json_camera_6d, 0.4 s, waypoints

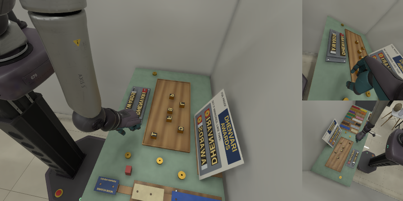R -91 110 602, -1 67 74, 67 -55 51, 15, tips 15 26 125, 15 68 126, 7 43 75, -10 40 66, -21 39 60. Base. Camera 610, 1 -68 -73
{"arm": {"position": [-0.091, 0.110, 0.602], "rotation": [-0.746, -0.499, 0.442, 0.666, -0.546, 0.508], "gripper": 0.015, "thumb": [0.015, 0.026, 0.125], "index": [0.015, 0.068, 0.126], "middle": [0.007, 0.043, 0.075], "ring": [-0.010, 0.040, 0.066], "little": [-0.021, 0.039, 0.060]}, "base": [0.000, 0.000, 0.000]}

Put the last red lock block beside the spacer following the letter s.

{"arm": {"position": [-0.085, 0.140, 0.570], "rotation": [-0.838, -0.522, 0.158, 0.506, -0.634, 0.585], "gripper": 0.021, "thumb": [0.015, 0.022, 0.124], "index": [0.015, 0.071, 0.125], "middle": [0.007, 0.043, 0.075], "ring": [-0.010, 0.040, 0.066], "little": [-0.021, 0.039, 0.060]}, "base": [0.000, 0.000, 0.000]}
